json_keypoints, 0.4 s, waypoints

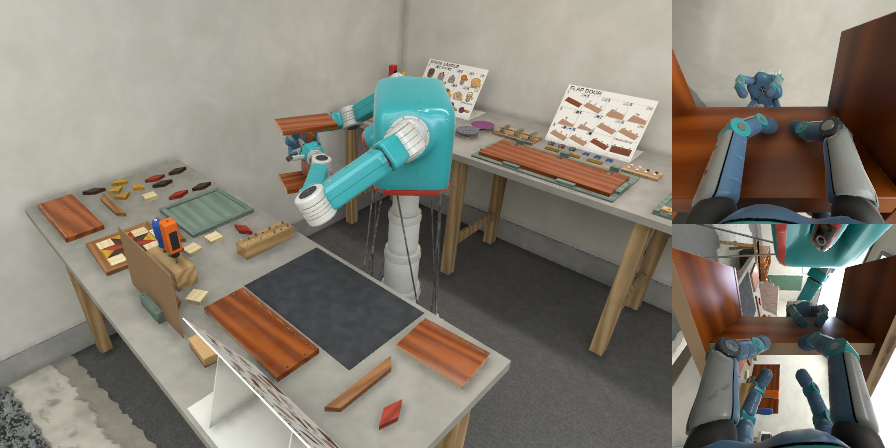R 411 -140 245, -40 92 0, 64 28 72, 44, tips 0 -29 123, 29 0 123, 0 28 123, -28 0 123. L 373 -59 290, 35 -94 0, 65 25 72, 21, tips 0 17 121, 19 0 121, 0 -18 121, -18 0 121. Base. Camera 124 1591 967, 8 -85 -52, -100 -8 -2
{"right": {"points": [458.3, -249.9, 245.4, 390.2, -148.7, 222.2, 431.0, -130.9, 268.2], "thumb": [0.0, -29.0, 123.3], "index": [28.9, 0.0, 123.2], "middle": [0.0, 28.5, 122.9], "ring": [-28.4, 0.0, 123.1]}, "left": {"points": [331.1, 53.6, 290.1, 386.9, -53.6, 305.3, 360.1, -63.8, 275.4], "thumb": [0.0, 16.9, 120.7], "index": [18.6, 0.0, 121.4], "middle": [0.0, -17.9, 121.4], "ring": [-17.5, 0.0, 121.5]}, "base": [0.0, 0.0, 0.000]}

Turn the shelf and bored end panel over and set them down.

{"right": {"points": [426.4, -178.7, 244.5, 358.4, -77.4, 221.2, 399.2, -59.7, 267.2], "thumb": [0.0, -28.9, 123.4], "index": [28.7, 0.0, 123.2], "middle": [0.0, 28.2, 122.9], "ring": [-28.2, 0.0, 123.2]}, "left": {"points": [330.3, 53.5, 291.6, 381.4, -55.4, 301.8, 364.0, -62.1, 282.4], "thumb": [0.0, -12.1, 98.7], "index": [-20.4, 0.0, 84.4], "middle": [0.0, 20.2, 85.2], "ring": [21.5, 0.0, 85.4]}}
